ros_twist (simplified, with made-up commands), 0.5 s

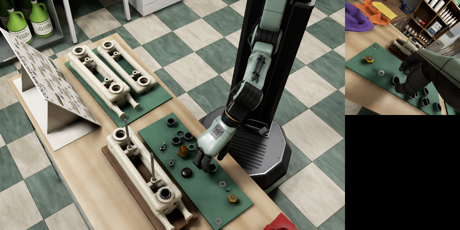R 604 -33 70, 0 0 -100, 84 -54 0, 44, tips 19 25 149, 31 88 150, 8 88 150, -14 48 79. Base. Camera 1227 77 1126, -56 -23 -79, -38 93 0

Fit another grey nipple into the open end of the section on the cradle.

twist: {linear: {x: 0.000, y: 0.002, z: -0.035}, angular: {x: 0.00, y: -0.01, z: 0.00}}
gripper: {position: 0.044}
thumb: {thumb_x: 0.000, thumb_y: 0.000, thumb_z: 0.000}
index: {index_x: 0.000, index_y: 0.000, index_z: 0.000}
middle: {middle_x: 0.000, middle_y: 0.000, middle_z: 0.000}
ring: {ring_x: 0.000, ring_y: 0.000, ring_z: 0.000}
cmd_vel: {linear: {x: 0.000, y: 0.000}, angular: {z: 0.000}}
